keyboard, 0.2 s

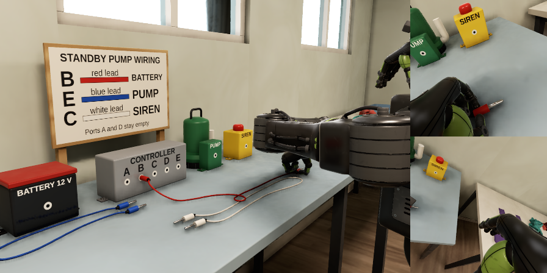R 615 48 1126, 0 100 0, -42 0 91, 96, tips 15 -12 123, 21 106 124, 4 106 125, -13 107 122, -28 104 102. L 317 356 1139, 18 95 26, 80 1 -60, 2, tips 18 -34 106, 18 -58 108, 7 -43 65, -10 -41 58, -21 -40 52. Base. Camera 352, 0 19 98, 100 0 0

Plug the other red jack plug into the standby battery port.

L> a1 r9 x2
